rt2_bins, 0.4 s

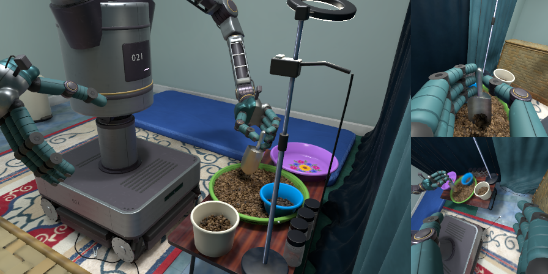R 378 -464 417, 52 53 -67, 32 -85 -42, 202, tips 0 -119 232, 37 116 235, 0 116 235, -37 116 235. L 654 96 254, 55 -81 -19, -81 -58 13, 15, tips 0 22 230, 37 -19 235, 0 -21 234, -37 -18 234. Camera 973 -884 724, -45 79 -43, 86 50 2

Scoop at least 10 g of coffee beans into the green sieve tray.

0 128 128 128 128 128 128 0 128 128 128 128 128 128 128 128 128 128 128 128 119 165 130 76 117 145 255 128 128 128 128 128 128 128 128 128 128 128 128
